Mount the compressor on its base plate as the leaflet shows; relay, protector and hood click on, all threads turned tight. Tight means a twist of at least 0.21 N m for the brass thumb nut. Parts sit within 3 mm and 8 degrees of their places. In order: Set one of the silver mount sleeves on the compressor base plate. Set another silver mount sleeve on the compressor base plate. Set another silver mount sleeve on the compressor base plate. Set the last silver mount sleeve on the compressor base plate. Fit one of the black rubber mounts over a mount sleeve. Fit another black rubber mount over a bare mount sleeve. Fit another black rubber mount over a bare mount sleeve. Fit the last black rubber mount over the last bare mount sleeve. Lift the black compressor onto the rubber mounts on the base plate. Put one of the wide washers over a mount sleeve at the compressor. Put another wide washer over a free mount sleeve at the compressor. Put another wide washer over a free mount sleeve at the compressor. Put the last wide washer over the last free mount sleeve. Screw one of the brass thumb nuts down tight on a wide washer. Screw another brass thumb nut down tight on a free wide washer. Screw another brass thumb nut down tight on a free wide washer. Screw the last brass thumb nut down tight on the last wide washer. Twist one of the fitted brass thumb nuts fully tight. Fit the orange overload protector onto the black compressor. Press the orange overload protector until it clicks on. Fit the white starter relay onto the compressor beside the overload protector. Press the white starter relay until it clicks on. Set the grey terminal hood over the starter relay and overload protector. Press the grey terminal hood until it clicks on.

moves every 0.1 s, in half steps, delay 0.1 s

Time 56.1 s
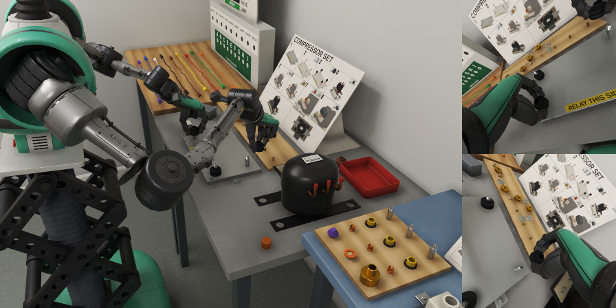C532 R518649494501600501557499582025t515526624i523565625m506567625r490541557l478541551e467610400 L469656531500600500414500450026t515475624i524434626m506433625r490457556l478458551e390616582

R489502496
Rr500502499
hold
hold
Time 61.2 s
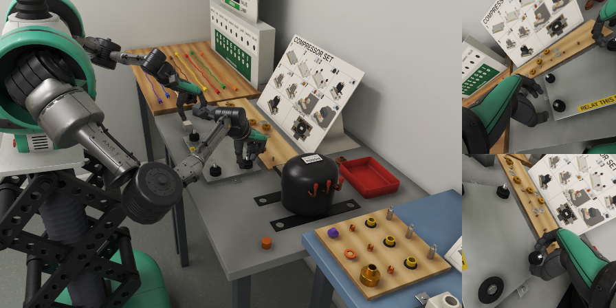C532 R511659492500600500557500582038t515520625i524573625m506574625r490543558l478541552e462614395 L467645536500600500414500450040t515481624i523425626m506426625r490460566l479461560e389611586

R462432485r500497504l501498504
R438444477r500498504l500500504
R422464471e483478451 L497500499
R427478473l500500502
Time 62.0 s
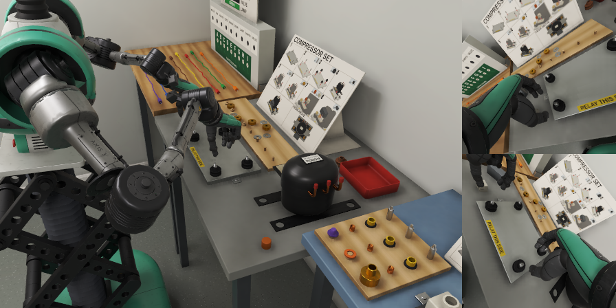C532 R493645484501600500557500582039t515520625i524574625m506574625r490540565l479539559e458607382 L467645536500600500414500450040t515481624i523425626m506426625r490460566l479461560e388611586

hold
B500500499
B502497493
B504491482
B507484468
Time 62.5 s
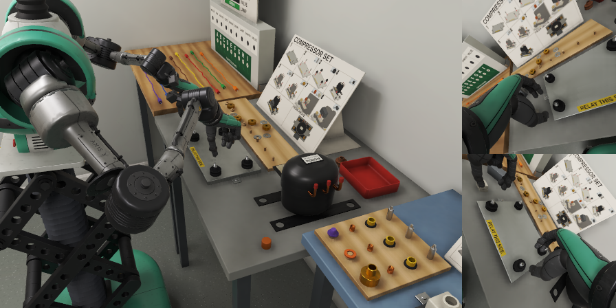C532 R493645483500600500558500581039t515520625i524574625m506574625r490540566l479539560e457607380 L468645535500600500413500451040t515481624i523425626m506426625r490460566l479461560e392610585

B509477454
B512472443
B513467434
B514464428
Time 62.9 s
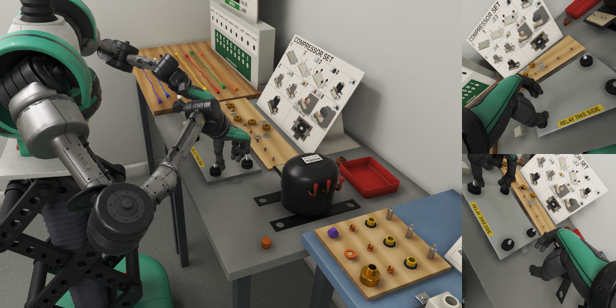C532 R500645463500600500567500574039t515520625i524574625m506574625r490540566l479539560e453607366 L481645517500600500408500461040t515481624i523425626m506426625r490460566l479461560e409611577

B515462423
B515462421
B515462422
B514463426
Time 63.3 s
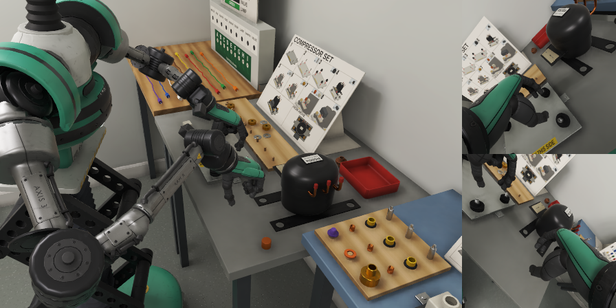C532 R506645425500600500581500558039t515520625i524574625m506574625r490540566l479539560e439607341 L499645482500600500402500482040t515481624i523425626m506426625r490460566l479461560e442611556

L498498501 B514466432
B512471440
B510476450
B508482462
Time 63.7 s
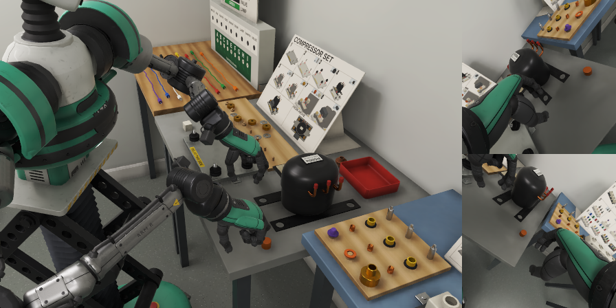C532 R504645389500600500591500541039t515520625i524574625m506574625r490540566l479539560e421607320 L509645446500600500400500502040t515481624i523425626m506426625r490460566l479461560e468611530

B505489476
B502495490
hold
hold
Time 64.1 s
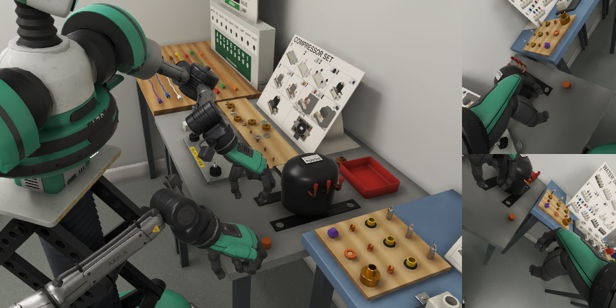C532 R501645376500600500594500533039t515520625i524574625m506574625r490540566l479539560e413607314 L511645432500600501400500510040t515481624i523425626m506426625r490460566l479461560e476611519

hold
hold
hold
R500498500 L500498500
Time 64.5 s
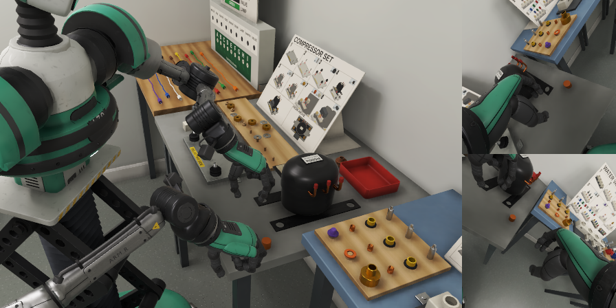C532 R501645377500600500594500533039t515520625i524574625m506574625r490540566l479539560e413607314 L510645433500600500400500510040t515481624i523425626m506426625r490460566l479461560e476611520

Re504506498 Le504508498
R498496501e506514495 L500496500e510516497
Re508522494 L500498500e513526496
Re512526492 Le517530494
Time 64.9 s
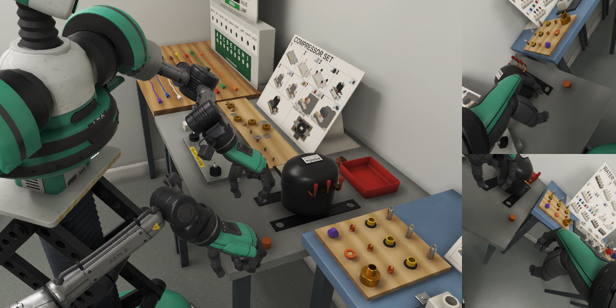C532 R501645377500600500594500534039t515520625i524574625m506574625r490540566l479539560e414608313 L510645433500600500400500510040t515481624i523425626m506426625r490460566l479461560e476612519

R502498499e516530492 Le519534493
Re516532492 Le522536490
Re516530492 L500498500e520534490
R500498500e515528495 Le520530490
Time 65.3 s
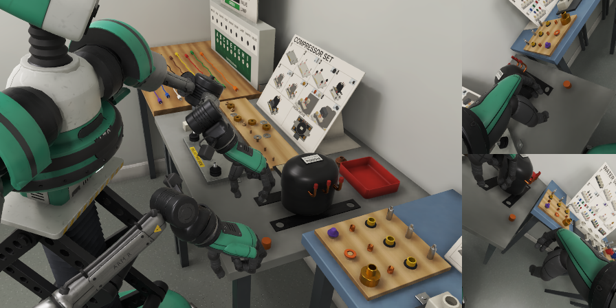C532 R501645377500600500594500534039t515520625i524574625m506574625r490540566l479539560e417614312 L510645433500600500400500510040t515481624i523425626m506426625r490460566l479461560e480619518

R500500500e513522496 L500500500e516526492
Re507516497 Le510518493
hold
R498500501
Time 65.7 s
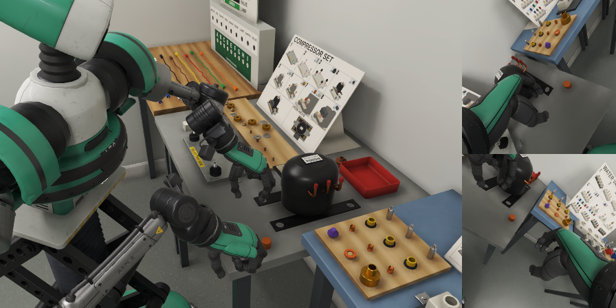C532 R501645376500600500594500533039t515520625i524574625m506574625r490540566l479539560e419619311 L511645433500600500400500510040t515481624i523425626m506426625r490460566l479461560e483624516

hold
hold
hold
R504498505506504504500t500498500i500502500m500502500 L503494512494496505500t500502500i500499500m500498500
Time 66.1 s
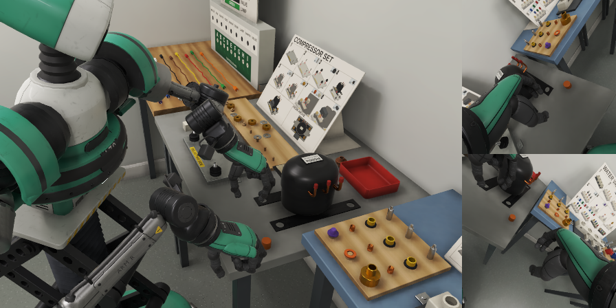C532 R501645376500600500594500534039t515520625i524574625m506574625r490540566l479539560e419619311 L510645433500600500400500510040t515481624i523425626m506426625r490460566l479461560e483624516

R508496512512510507500t500492500i500507500m500508500 L508484525488494512500t500507500i500493500m500492500
R513492518519516511500t500490500i500510500m500510500 L515474540483490519500t500510500i500491500m500490500
R516490524524520513500 L520468550478488524500
R517490525527522516500 L521464554475486527500
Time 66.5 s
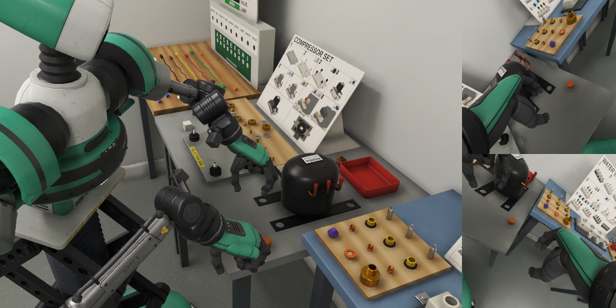C532 R502644379496600508596502528052t515513625i524580626m506581625r490540566l479539560e422621312 L512642437493599493400493506052t515486625i523419626m506419625r490460566l479461560e481622522

R517490525529522515500i500501500 L520464555474486528500
R517490525527522516500 L520464555474484528500
R517490525527522516500 L520464555475484527500
R517490525527522516500 L520464555475486527500
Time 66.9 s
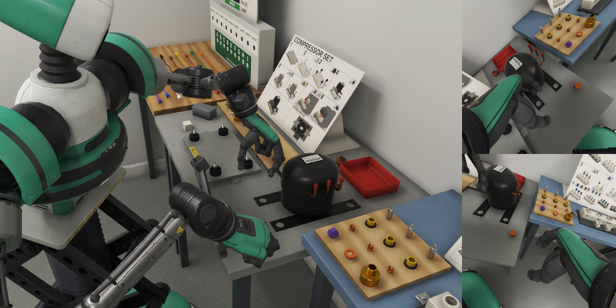C532 R505642385488595529599509513060t515509625i524584625m506584625r490540566l479539560e426624316 L515634448475593473403474499060t515491624i523416626m506416625r490460566l479461560e473615534

R517492525529522515500 L520466555475486526500
R515492526529520515500 L521468552475486526500
R515492526527522516500 L524470551474486528500
R517492525527522516500 L527474547474486528500
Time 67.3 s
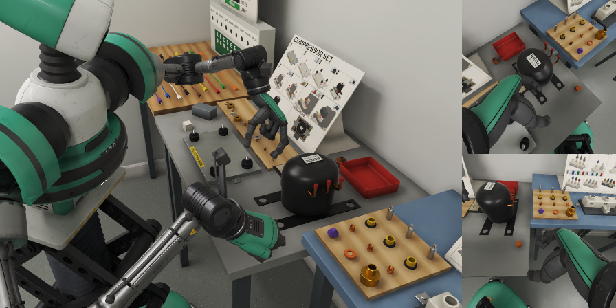C532 R509640391484585550598519501060t515509625i524584625m506584625r490540566l479539560e429628320 L519626458463581454410456495060t515491624i523416626m506416625r490460566l479461560e465608542

R517492525527522516500 L530480543475486527500
R514492524527522516500 L532488540475486527500
R515492526527522516500 L534492535475486526500
R513492527529522515500 L536496529475486526500
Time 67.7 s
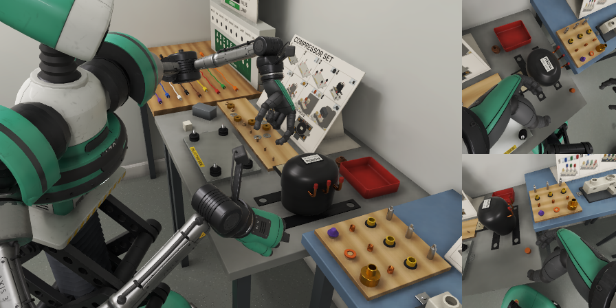C532 R512637397484571568595531490060t515509625i524584625m506584625r490540566l479539560e431632324 L525621467454562436421438497060t515491624i523416626m506416625r490460566l479461560e463608543

R515492526529522515500 L539500526475486527500
R513492527527522516500 L542504522475486527500
R513492527527522516500 L543508520475486527500
R513494527527522516500 L545512516475484527500
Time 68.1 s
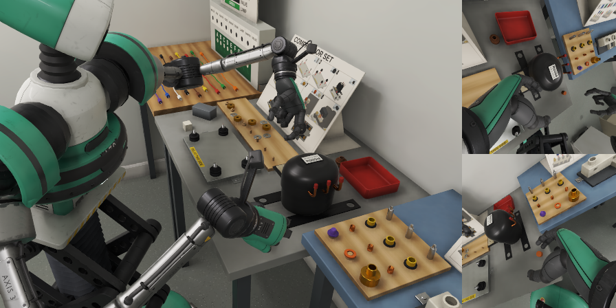C532 R515635403489554583588544483060t515509625i524584625m506584625r490540566l479539560e431636328 L533620472452539422435424503060t515491624i523416626m506416625r490460566l479461560e465612540

R513494527529522515500 L546514513475484527500
R513492527529522515500 L548514512475486526500
R513492527527522516500 L548514512475486526500
R514492529527522516500 L548516512475486526500
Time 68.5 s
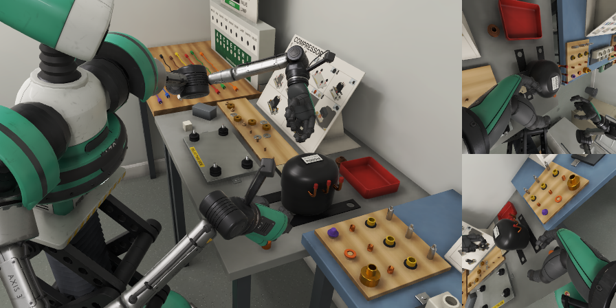C532 R518633410498535594580557480060t515509625i524584625m506584625r490540566l479539560e431640333 L543622475455514412450414512060t515491624i523416626m506416625r490460566l479461560e471617535

R512494530527522516500 L548516512475484527500
R512492530529522515500 L548514512475486527500
R512492530529522515500 L545514512476486525500
R512492530527522516500 L537512509481488520500
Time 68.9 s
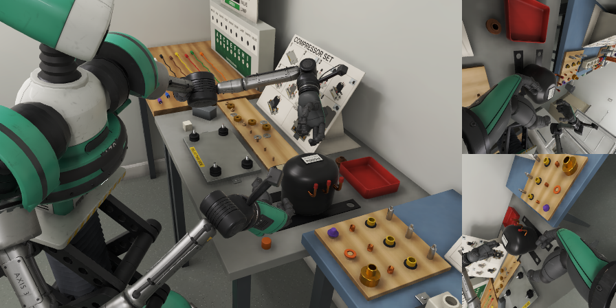C532 R522631416510516598569570482060t515509625i524584625m506584625r490540566l479539560e430645340 L553624477464489407466409524060t515491624i523416626m506416625r490460566l479461560e477620527

R510492531527522516500 L528508507485490516500
R510492531527522516500 L515502504
R510492531527522516500e493520537 L504502500497498504500
R512492530527522516500 L500500500
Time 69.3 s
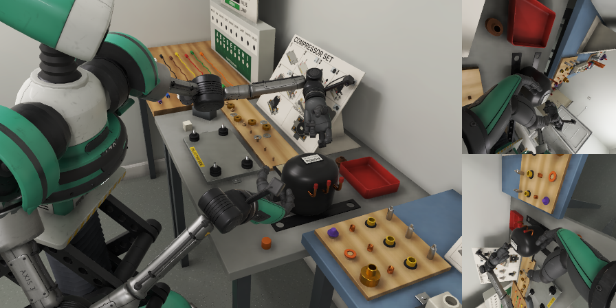C532 R525629422525498597558580487060t515509625i524584625m506584625r490540566l479539560e429650348 L560625479472475407474409532060t515491624i523416626m506416625r490460566l479461560e482620522

R512490530529522515500
R511490532529522515500e493514537
R510492531527520514500e499506521
R508494525521518512500e503500507
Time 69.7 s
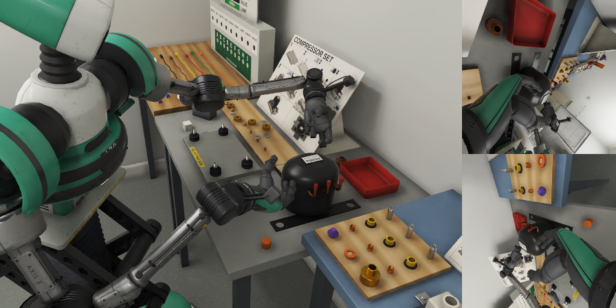C532 R528626428541483590547588496060t515509625i524584625m506584625r490540566l479539560e428653356 L560625479472475407475409532060t515491624i523416626m506416625r490460566l479461560e482620522

R507496519516514510500e504498500
R503496510e504498498
R502498504503502501500e502500499
hold
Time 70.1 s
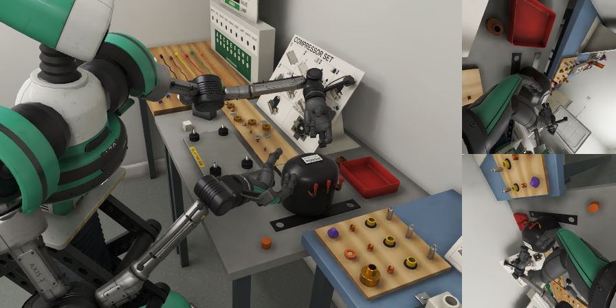C532 R530625432551476583541591502060t515509625i524584625m506584625r490540566l479539560e428653357 L560625479472475407475409532060t515491624i523416626m506416625r490460566l479461560e482620522

hold
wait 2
L498498501
hold
hold
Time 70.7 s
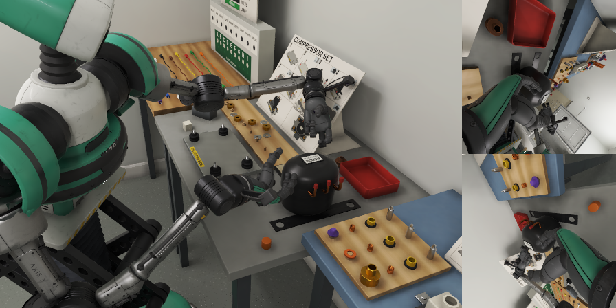C532 R530625432551475583541591502060t515509625i524584625m506584625r490540566l479539560e429653357 L560625479472475407475409532060t515491624i523416626m506416625r490460566l479461560e482620522

hold
Lt505498500i500496499m500499500
Lt531482499i501485498m500488501r500501505l500500501
Lt551458486i502462489m500464498r498491535l500500514
Lt549436468i503454479m499450491r494449554l492478540
Lt519429455i502464480m498452481r493405531l481436537
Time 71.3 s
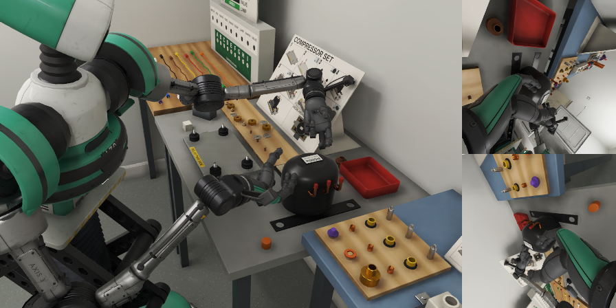C532 R530625432551475583541591502060t515509625i524584625m506584625r490540566l479539560e429653357 L560625479472475407475409532060t546474623i525398623m506401627r490461577l479462563e482620522

Lt488443462i501481486m498468479r494411500l480420510
Lt485469478i500491492m499484486r499449482l488440486
Lt492489491i500493493m500492492r500485489l497478487
Lt495496498r500491492l501492493
